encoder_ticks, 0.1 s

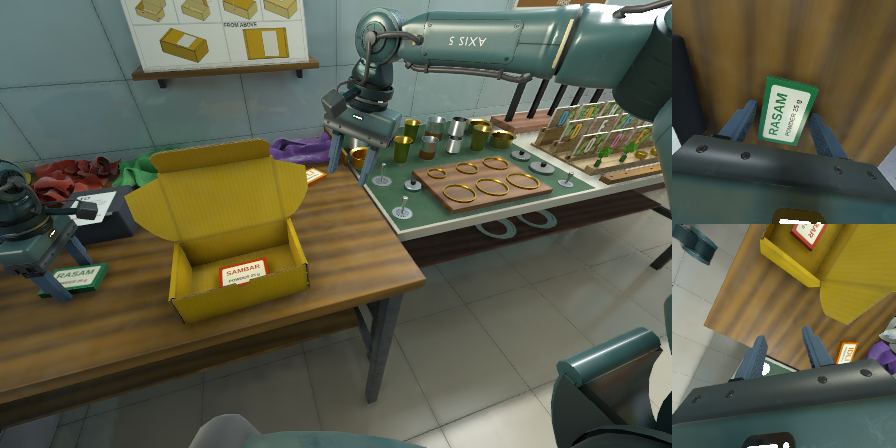R joints 118 40 -113 85 -63 78 -96, 530 -196 181, 8 18 -98, 69 70 19, 50. L joints 99 33 -123 55 -67 72 -82, 602 327 16, 1 1 -100, -99 14 -1, 74. Torso joints 261. Base. Camera 110 -28 439, 72 -25 -64, -33 -95 0
3395,2505,761,3018,1328,2932,957,50,3176,2425,645,2669,1285,2865,1113,74,261,0,0,2048

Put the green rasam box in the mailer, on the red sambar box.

3395,2505,761,3018,1328,2932,957,50,3177,2428,647,2671,1289,2868,1111,71,261,0,0,2048
